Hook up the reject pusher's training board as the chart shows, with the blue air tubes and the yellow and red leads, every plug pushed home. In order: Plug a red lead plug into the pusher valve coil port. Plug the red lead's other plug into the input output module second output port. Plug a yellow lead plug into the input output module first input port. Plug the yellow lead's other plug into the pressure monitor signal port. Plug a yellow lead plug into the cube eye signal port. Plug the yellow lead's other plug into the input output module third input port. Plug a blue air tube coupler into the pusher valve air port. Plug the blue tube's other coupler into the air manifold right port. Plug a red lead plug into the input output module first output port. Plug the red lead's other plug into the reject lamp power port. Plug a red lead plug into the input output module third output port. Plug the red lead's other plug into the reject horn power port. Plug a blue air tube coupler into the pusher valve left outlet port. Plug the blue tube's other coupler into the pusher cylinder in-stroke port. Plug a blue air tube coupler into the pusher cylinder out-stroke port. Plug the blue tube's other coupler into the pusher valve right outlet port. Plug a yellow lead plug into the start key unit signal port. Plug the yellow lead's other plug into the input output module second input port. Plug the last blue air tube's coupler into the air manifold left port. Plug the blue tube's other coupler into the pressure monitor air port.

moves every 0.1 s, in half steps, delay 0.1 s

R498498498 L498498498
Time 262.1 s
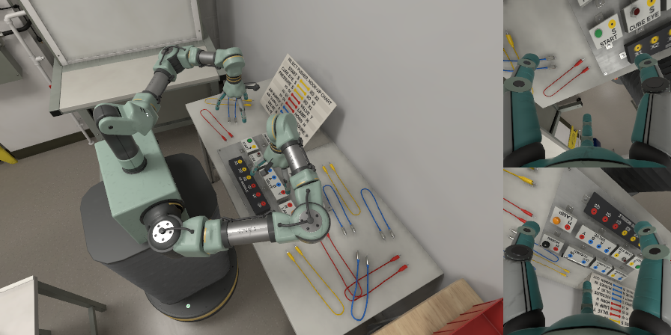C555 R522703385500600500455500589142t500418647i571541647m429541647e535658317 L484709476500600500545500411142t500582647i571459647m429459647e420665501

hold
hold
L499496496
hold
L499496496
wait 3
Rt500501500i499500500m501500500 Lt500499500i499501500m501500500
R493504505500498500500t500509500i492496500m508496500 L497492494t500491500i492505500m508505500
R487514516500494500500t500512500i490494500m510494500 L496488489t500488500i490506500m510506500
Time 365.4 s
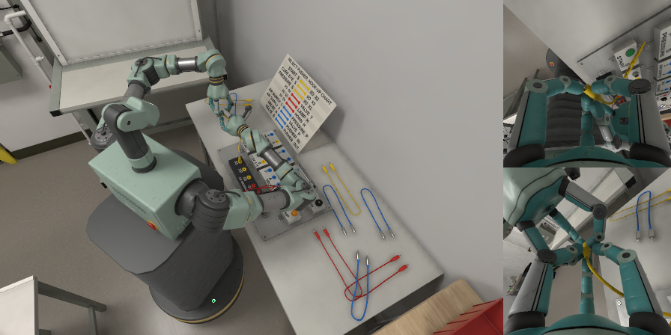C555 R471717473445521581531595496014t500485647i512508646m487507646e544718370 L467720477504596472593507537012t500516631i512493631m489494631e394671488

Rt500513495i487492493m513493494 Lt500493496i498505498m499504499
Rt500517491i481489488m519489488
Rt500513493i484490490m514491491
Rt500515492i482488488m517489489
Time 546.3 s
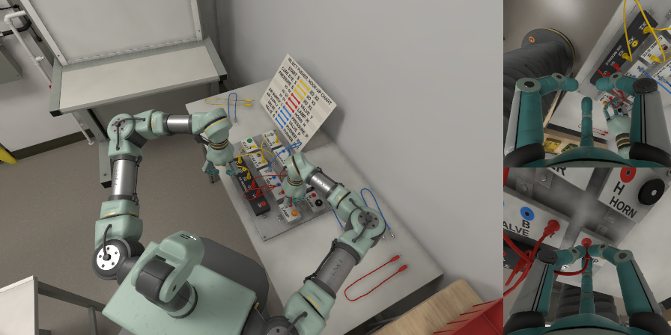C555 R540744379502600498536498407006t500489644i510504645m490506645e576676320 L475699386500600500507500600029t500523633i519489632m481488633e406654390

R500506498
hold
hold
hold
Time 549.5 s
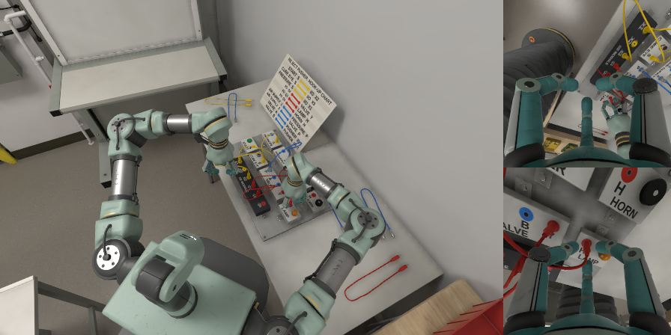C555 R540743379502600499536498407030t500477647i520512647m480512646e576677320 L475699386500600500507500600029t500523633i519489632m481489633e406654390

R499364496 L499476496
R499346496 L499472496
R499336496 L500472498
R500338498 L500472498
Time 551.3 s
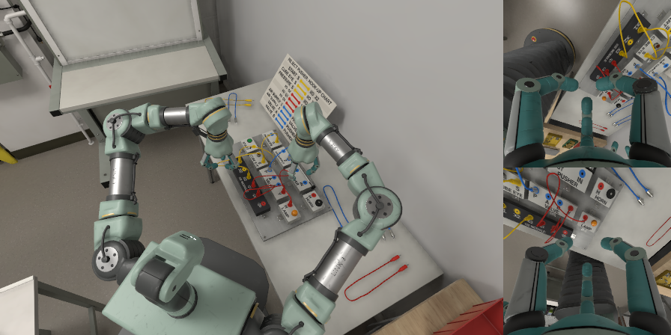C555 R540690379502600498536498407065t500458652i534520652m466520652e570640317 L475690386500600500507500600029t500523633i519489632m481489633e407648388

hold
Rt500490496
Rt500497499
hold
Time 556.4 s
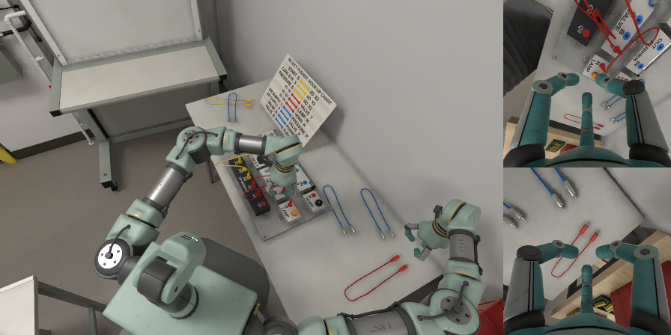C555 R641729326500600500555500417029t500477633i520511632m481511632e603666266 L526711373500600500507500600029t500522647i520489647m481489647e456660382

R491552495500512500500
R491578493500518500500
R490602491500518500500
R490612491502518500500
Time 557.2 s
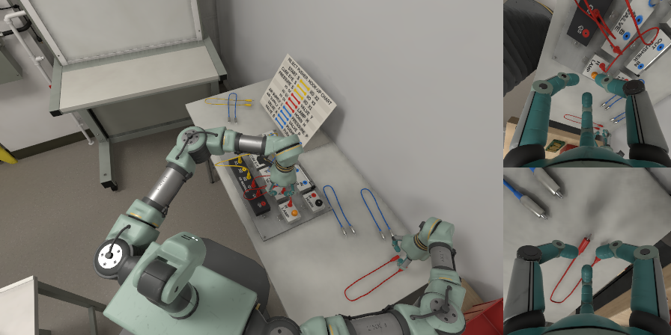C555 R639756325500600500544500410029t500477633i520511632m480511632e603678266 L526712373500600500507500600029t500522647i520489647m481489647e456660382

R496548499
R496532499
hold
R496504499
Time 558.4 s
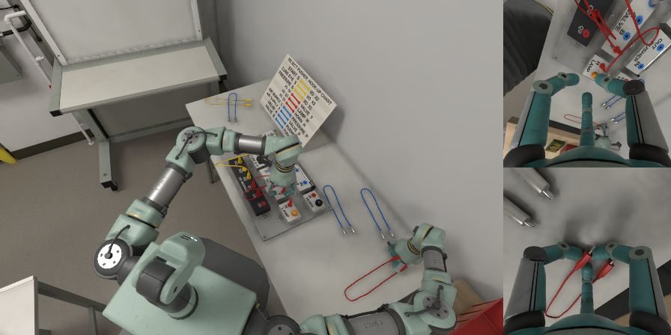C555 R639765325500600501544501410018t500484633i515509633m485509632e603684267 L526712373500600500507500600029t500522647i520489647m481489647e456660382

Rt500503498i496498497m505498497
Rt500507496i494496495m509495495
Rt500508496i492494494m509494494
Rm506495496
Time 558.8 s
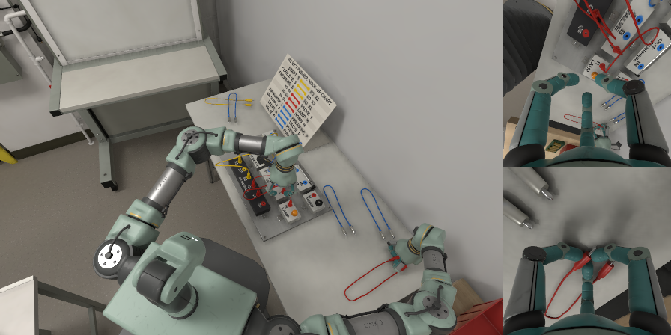C555 R639765325500600501544501410013t500484631i512508630m489507630e603684267 L526712373500600500507500600029t500522647i520489647m481489647e456660382

Rt500507497i493494496
Ri494494496m504496498
hold
hold
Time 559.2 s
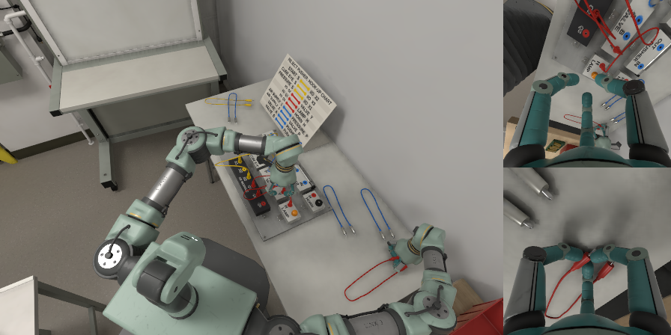C555 R639765325500600501544501410011t500485631i511508631m490507630e603684267 L526712373500600500507500600029t500522647i520489647m481489647e456660382

R497492496
R497486496i495493495m503495497
R498478498
R496468499t500505497i499495498m500497499
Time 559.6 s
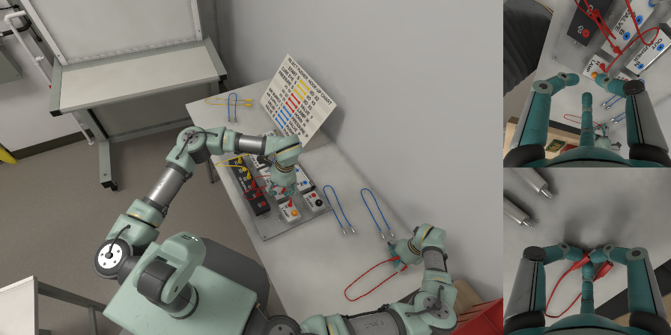C555 R639765325500600501544501410011t500484632i511507630m490507630e603683267 L526712373500600500507500600029t500522647i520489647m481489647e456660382

R494452499t500506496 L495496497500502498500
R489438496500502500500i499495498 L497496494497506496500
R474428492498502500500 L501498482493524485500
R457426487498504502500 L507498470489544471500e473546521
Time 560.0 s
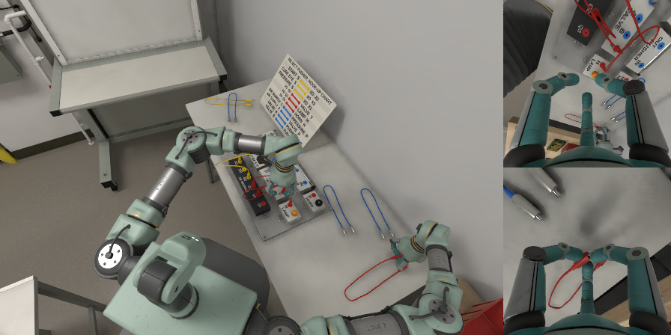C555 R638757325500600501543501410012t500484632i511507631m490507630e603680265 L526711373501600499509500600029t500522647i520489647m481489647e456660382

R442434483497508505500 L509498458487562460500
R434442481497514507500m500496500 L512498453490570451500
R430454480495518509500 L514500449493572448500
R430460480495520509500 L516500449497572446500
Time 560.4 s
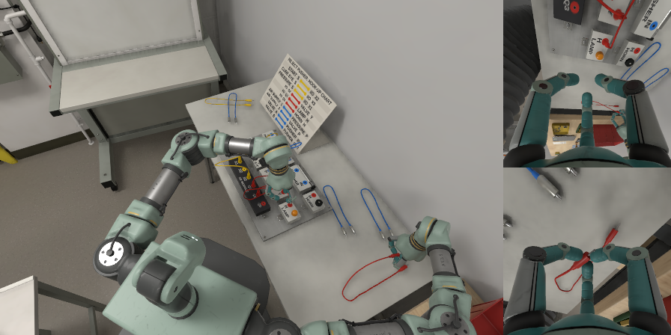C555 R629747322498600499539500408012t500484632i511507631m490506631e604675259 L529712366521597489542501591029t500522647i520489647m480489647e450668386

R430464480496520511500 L518500448500570443500
R430468480494522511500t500507495i499494498m499497499 L518502448504568440500
R430470480494524511500 L517504446510566437500
R430470480492524512500 L517504446513562435500
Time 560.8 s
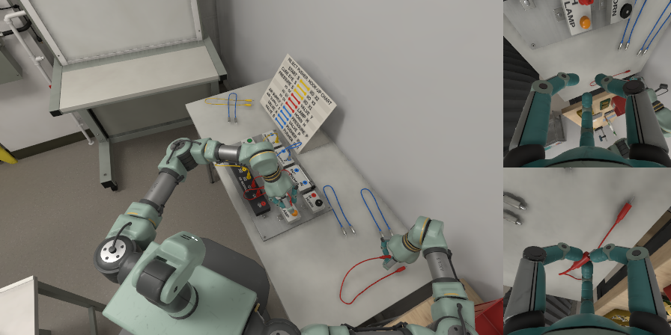C555 R618742319492600497527500404012t500484632i511507631m489506631e604673253 L533712357544586476572482567029t500522647i520489647m480489647e443680389

R428472480492524512500m499496499 L521504444517558434500
R427474478492526512500 L522506441519554432500
R427476478490526512500 L524508439523550431500
R427476478490526514500 L526510439525546431500
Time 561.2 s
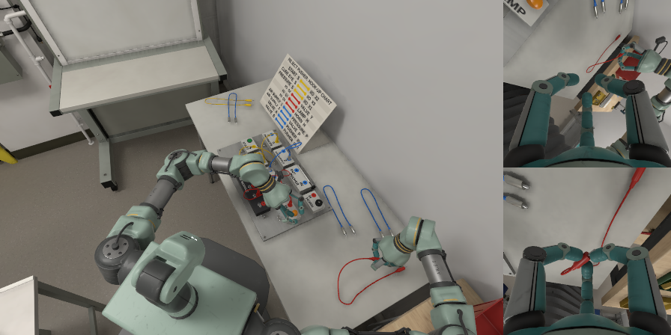C555 R606738316485599495513497401012t500484632i511507631m489506630e604672250 L538713347564569465577448537029t500522647i520489647m480489647e438695388

R425476478490526514500 L528510438529542430500
R423478479488528512500 L532514436531536430500
R423478479488528512500 L535516433533532430500
R421480479486530513500 L541520428533528430500
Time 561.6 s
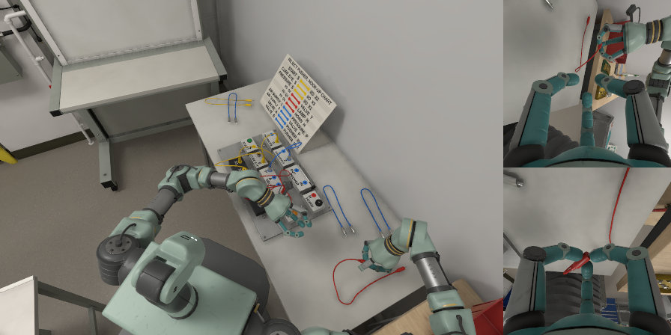C555 R594734312477597492498491400012t500484632i511507631m489506630e604672247 L543714337578547458555417509029t500522647i520489647m480489647e435710384

R421480477486530513500 L548524425531522434500
R423480477486528513500 L556530422526516441500
R432484479488526510500 L560534425519510458500
R444486483489520508500 L559538431512506474500
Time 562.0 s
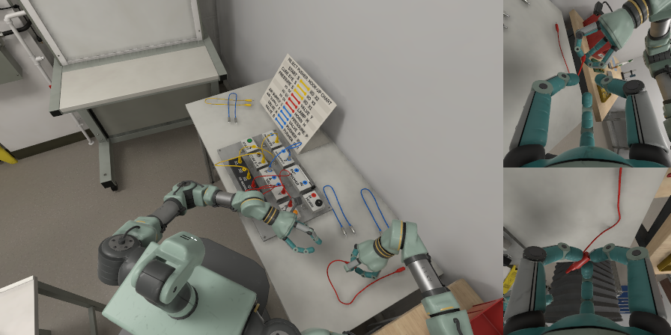C555 R581731309469594489482483403012t500484632i511507631m489506630e604673245 L552718325585524453521403488029t500522647i520489647m480489647e438725375

R462490490491514506500 L552534447
R477492494495508505500 L540530461503500495500
L525518478
L512510488
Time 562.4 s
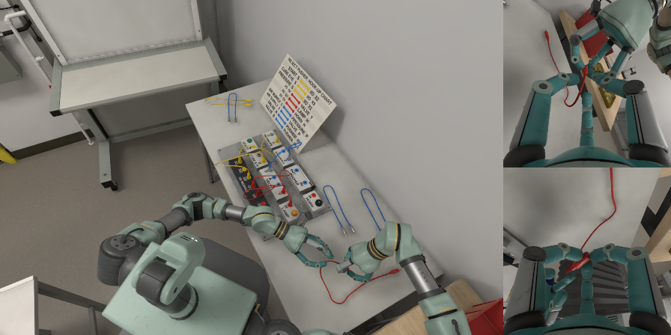C555 R575730307465593487475477406012t500484632i511507631m489506630e604673244 L561724316586519452513402484029t500522647i520489647m480489647e446732367

hold
hold
hold
hold
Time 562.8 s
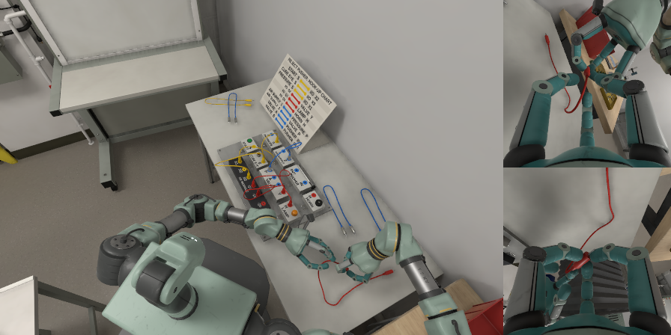C555 R575730307464593487475477406012t500484632i511507631m489506630e604673244 L562725315586519453513402484029t500522647i520489647m480489647e447733365

hold
R498498498
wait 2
Re501510504 L509498494500502500500e516502501
L522500488e530498497
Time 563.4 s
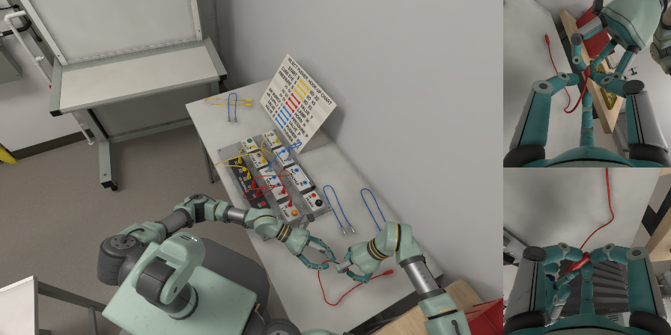C555 R575730307464593487475477406012t500484632i511507631m489506630e604673244 L562725315586519453513402484029t500522647i520489647m480489647e448733365

Rt500508494i499495499m499496500 L535502480500504500500e543496489
L541504477e544492482
L535504478e539494481
L525504481e530496485
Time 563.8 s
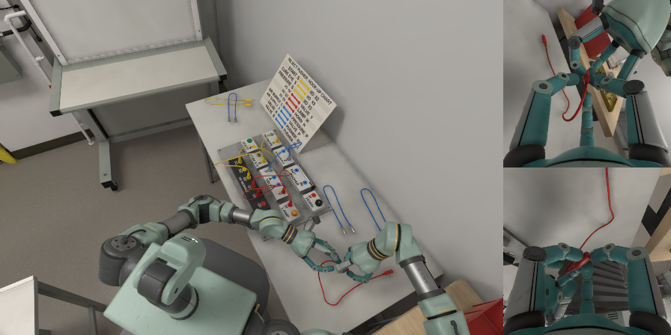C555 R575730307464593487475477406012t500485631i512507631m489507631e604674244 L567726313585520451513402484029t500522647i520489647m480489647e453733364

L514500489
hold
Rt500506496i498494497
Ri497494496m501495498 L497498496500500500500t500495499i497502500m504502500
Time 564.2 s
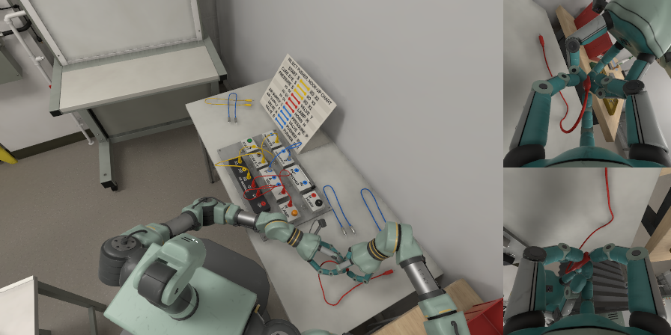C555 R575730307464593487475477406012t500485631i512507631m489507631e604674244 L571727311585520451513402484029t500522647i519489646m480489647e456732362

Rt500507495i496493495m502494497 Lt500489500i491505501m510506500
Rt500508495 Lt500492497i492505497m509505496
Ri496493496m502494497 Lt500498500i499501500m502501500
Lt500498499i498502499m502501499
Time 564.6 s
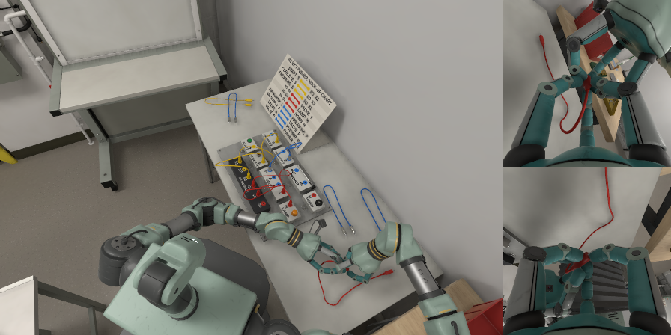C555 R575730307464593487475477406011t500485631i511507630m489506631e603674244 L571727311585520451514402484012t500514646i512492646m488493646e456732362

R498498500 L498496498t500488495i486508493m514508493
Lt500481490i477514485m523513485
Li479512486m520512486
Lt500483490i478513485m521513485
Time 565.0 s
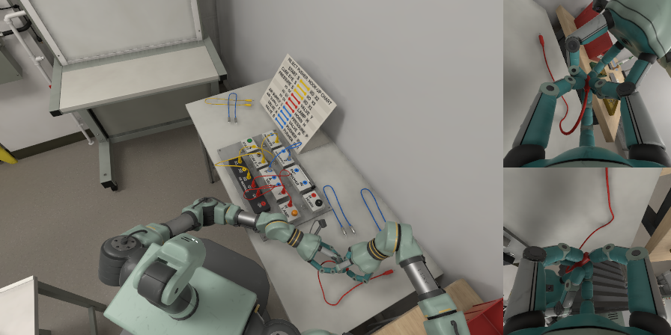C555 R575730307464593487475477406011t500485631i511507630m489506631e604674244 L571727311585520451514402484007t500511645i510494645m490494645e456732362

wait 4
Ri497493497m501493498 L498494498
hold
hold
Rt500504498i498496499m500497499
Rt500501500i499500500m500500499
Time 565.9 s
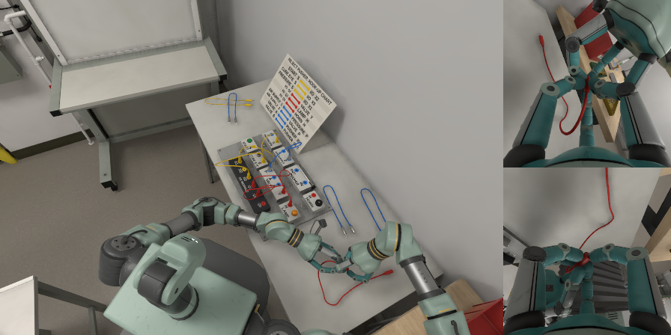C555 R575730307464593487475477406011t500485631i511506631m489506631e603674244 L571727311585520451514402484007t500511645i510494645m490494645e457732362

Rt500499500i501501500m499501500
Rt500497499i503501499m497501500
Rt500496499i504501499m496501500
Rt500494500i506502500m493503501
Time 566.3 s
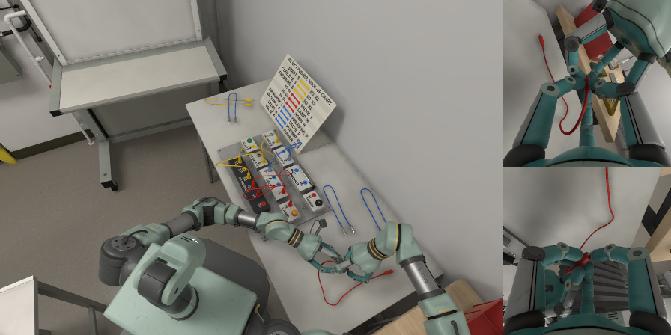C555 R575730307464593487475478406014t500483631i512508631m489508630e603674244 L571727311585520451514402484007t500511645i510494645m490494645e457732362

Rt500496502i507503502m491504503
Ri507503503m490504504
Ri505502502m491503504
Ri501500501m492502504
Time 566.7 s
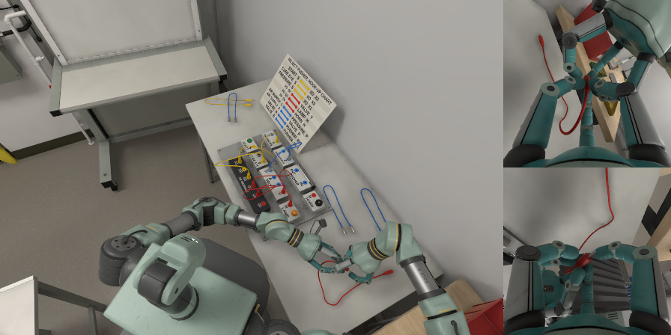C555 R575730307464593487475477406027t500478632i519511632m483511631e604674244 L571727311585520451513402484007t500511645i510494645m491494645e457732362

R501498496 L492496501t500481489i475515481m523515482
R510500490i498499500 L483494505t500482489i476514482m521515483
R528498485i499500500m498498501 L470494515t500484490i478513484m520514485
R548494482500502498500m502498499 L460494527500500502500m520513485
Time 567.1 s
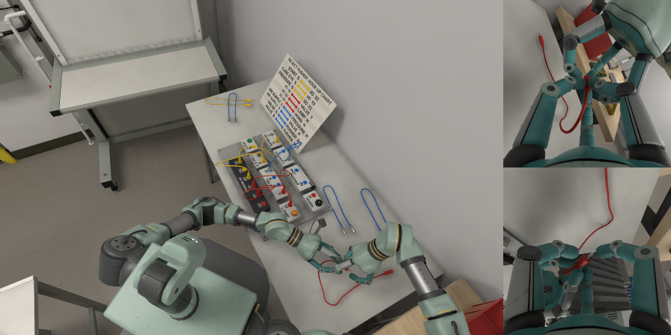C555 R576730306464593487475477406033t500478633i520511633m476513634e603674244 L571726311585520451513402484006t500511645i510494645m490494645e456732362

R571488486501508492500m505499498 L466504536501498506500
R591484497499516484500m505499498 L485520541504498513500
R609484510500524476500 L511538541506496521500
R619486520499532470500 L535552539509494527500
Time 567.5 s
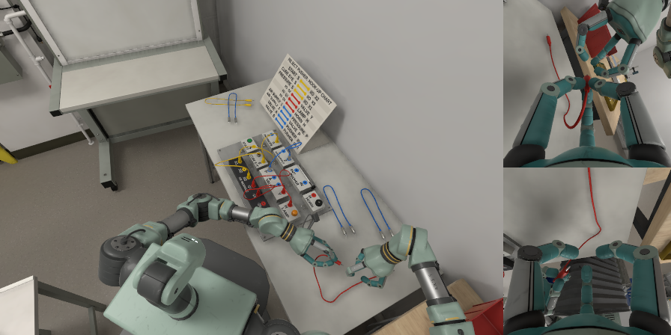C555 R586729304467594489471479407030t500478633i520511633m479512633e603674240 L566727316585522452516403483006t500511645i510494645m490495645e451731366

R624492526502536465500 L549560536509494531500
R620494528504538465500 L554562533511492531500
R612496528504538467500 L554558531511492531500t500481488i476514481m523514482
R596496526505534469500 L551552526511492527500t500478487i473516478m526516479
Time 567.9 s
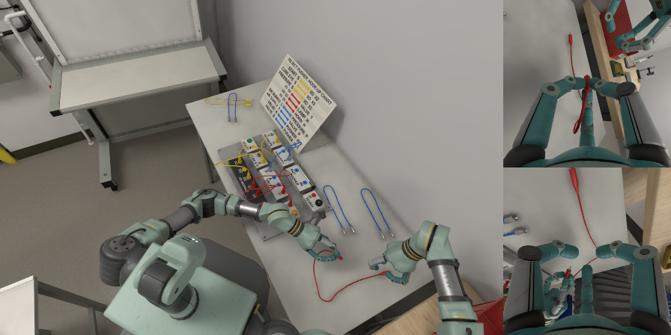C555 R607728308482598494450486414029t500478633i520511633m480511633e603673243 L573738323581538456532408479006t500511645i510494645m490495645e457725367

R577498521506530475500 L542542519508494523500t500476484i471517475m529517475
R558498517506522479500 L533532515507496517500
R539498512506516487500 L520520509504496511500
R519496507503508491500 L511508504t500481489i476514482m524514482
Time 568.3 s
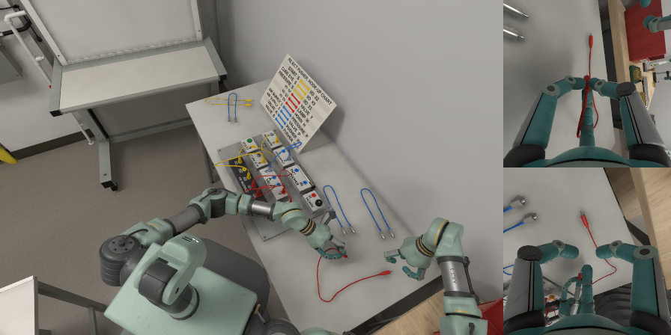C555 R623728312496600499434497425029t500478633i520511633m480511633e604672245 L581746327576551461546414476006t500511645i510494645m491495645e466720364

R507496503 L502502502t500483491i479513485m521512485
hold
Lt500483490
hold
